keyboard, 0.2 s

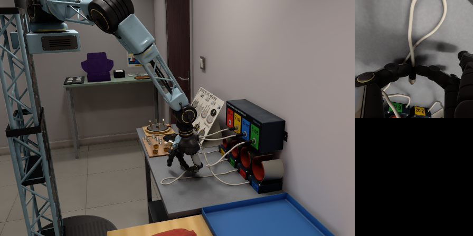R 35 639 1206, 6 99 14, -64 -7 76, 7, tips 0 -18 159, 30 99 175, 0 12 162, -30 95 176. Camera 668, -1 32 95, 100 2 0

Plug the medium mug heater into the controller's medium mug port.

> a35 r25 w7 e2 x7 thumb 0 4 -2 index 0 -1 0 middle 0 -6 -4
